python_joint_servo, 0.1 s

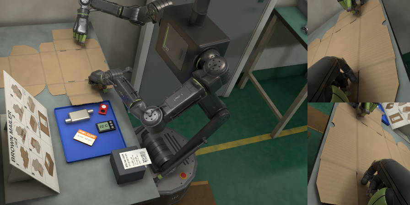R joints -14 47 38 85 87 -98 -84, 295 -528 801, 4 7 -100, 48 87 8, 25, tips 18 20 106, 16 75 108, 6 44 74, -10 40 66, -22 39 60. L joints 59 7 -90 94 52 -45 11, 348 -201 800, 1 -8 -100, -18 98 -8, 27, tips 15 -17 107, 16 -76 108, 6 -43 74, -10 -40 66, -21 -39 60. Torso joints 409. Base. Camera 938 895 2112, -45 -51 -73, -86 48 19
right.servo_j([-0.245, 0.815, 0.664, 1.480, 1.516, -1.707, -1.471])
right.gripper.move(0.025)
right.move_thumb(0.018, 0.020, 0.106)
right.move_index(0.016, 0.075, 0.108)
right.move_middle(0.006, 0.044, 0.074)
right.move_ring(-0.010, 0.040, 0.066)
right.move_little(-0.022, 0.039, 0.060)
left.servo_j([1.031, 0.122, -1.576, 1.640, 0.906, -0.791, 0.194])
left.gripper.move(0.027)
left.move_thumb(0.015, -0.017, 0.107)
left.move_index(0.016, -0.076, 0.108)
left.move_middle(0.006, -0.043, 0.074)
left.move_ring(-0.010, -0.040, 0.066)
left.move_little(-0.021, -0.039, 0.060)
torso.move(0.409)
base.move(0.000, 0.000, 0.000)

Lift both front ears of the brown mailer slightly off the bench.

right.servo_j([-0.248, 0.822, 0.681, 1.515, 1.535, -1.727, -1.428])
right.gripper.move(0.019)
right.move_thumb(0.018, 0.025, 0.103)
right.move_ring(-0.010, 0.041, 0.066)
right.move_little(-0.021, 0.039, 0.060)
left.servo_j([1.048, 0.116, -1.557, 1.668, 0.910, -0.817, 0.218])
left.gripper.move(0.012)
left.move_thumb(0.018, -0.023, 0.105)
left.move_middle(0.006, -0.043, 0.075)
left.move_little(-0.021, -0.039, 0.059)
